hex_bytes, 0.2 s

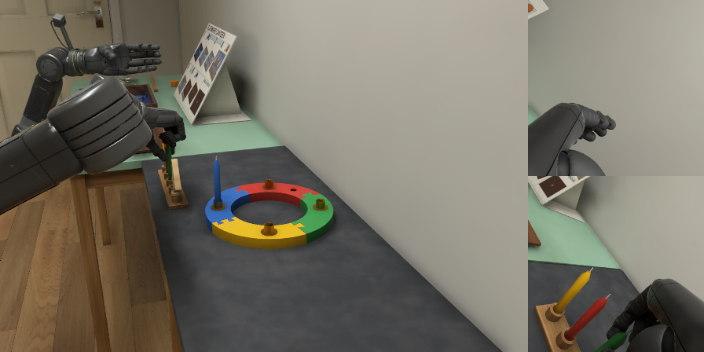R -208 367 1034, 18 95 26, 53 -32 79, 1, tips 15 34 124, 16 58 125, 7 44 72, -10 40 63, -21 39 57. L -301 183 1205, 72 -9 -69, -69 1 -72, 96, tips 15 12 123, 21 -106 124, 4 -106 125, -13 -107 122, -28 -104 102. Camera 1255, 0 38 93, 100 0 0

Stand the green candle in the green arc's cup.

7F381B7F18837F77FCFFF8038138048008008008018027DE8018007EA8068017E2800800800800800800000800800800800800800800800800800800800800800800
